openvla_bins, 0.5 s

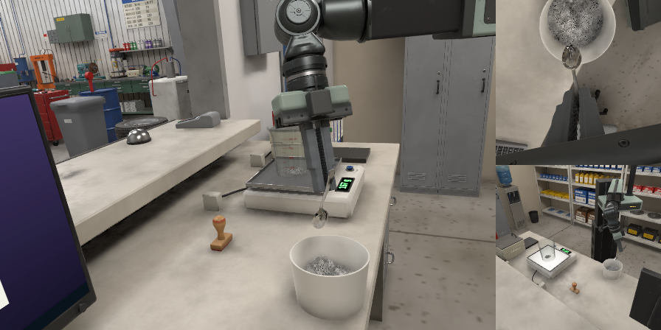R 117 28 578, 16 99 -3, 97 -16 18, 6. Camera 450, -9 -95 -30

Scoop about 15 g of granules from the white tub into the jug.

132 166 140 128 128 128 0
